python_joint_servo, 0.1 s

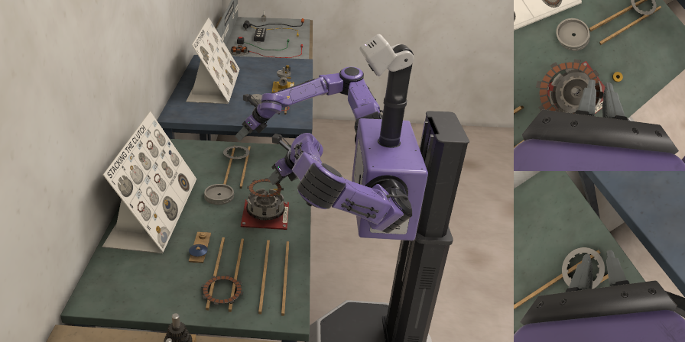R joints 154 76 24 117 44 75 46, 545 -428 68, 56 -26 -79, -42 -91 0, 28. L joints 131 35 72 134 70 58 46, 388 -24 125, 44 -44 -79, -71 -71 0, 18. Torso joints 615. Base. Camera 332 1481 1065, 7 -85 -52, -100 -8 1
right.servo_j([2.690, 1.326, 0.420, 2.035, 0.767, 1.309, 0.806])
right.gripper.move(0.028)
left.servo_j([2.292, 0.618, 1.252, 2.344, 1.218, 1.012, 0.797])
left.gripper.move(0.018)
torso.move(0.615)
base.move(0.000, 0.000, 0.000)

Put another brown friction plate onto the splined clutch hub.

right.servo_j([2.690, 1.327, 0.420, 2.036, 0.767, 1.310, 0.806])
left.servo_j([2.291, 0.612, 1.256, 2.346, 1.215, 1.012, 0.805])
left.gripper.move(0.008)
